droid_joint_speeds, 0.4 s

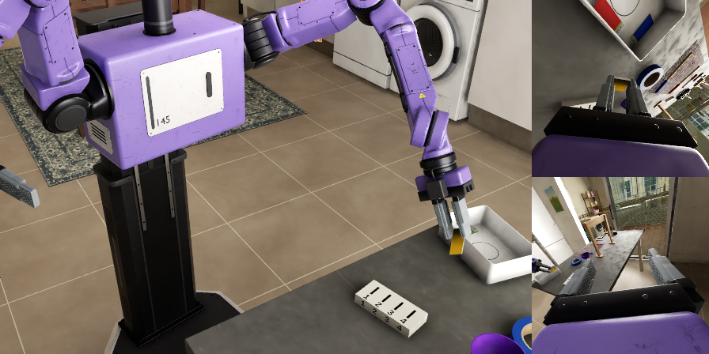R joints 159 2 -70 134 146 -122 82, 385 -468 1151, 96 26 -7, 25 -97 -3, 94. L joints 126 35 28 91 -71 -30 -25, 656 265 908, 53 -9 -85, 84 21 50, 24. Torso joints 725. Camera 1065 -595 1585, -64 56 -53, 66 75 0

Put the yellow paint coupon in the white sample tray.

[0.00, 0.00, 0.00, 0.00, 0.00, 0.00, 0.00, 0.00, 0.03, 0.24, -0.14, -0.18, 0.60, -0.07, 0.69, 1.00, 0.001]
